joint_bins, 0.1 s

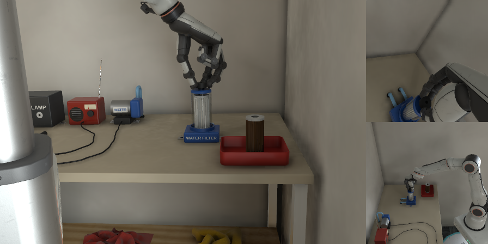R joints 51 13 108 -48 38 54, 404 -511 968, 1 0 -100, 8 -100 0, 22, tips 14 45 175, 34 85 177, 8 91 178, -14 61 80, -31 60 72. Torso joints 485. Camera -600 -132 1131, 92 -30 -25, -32 -95 -4

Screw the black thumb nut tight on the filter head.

128 128 128 128 128 128 13 125 122 131 128 131 129 128 132 130 128 128 128 128 128 128 128
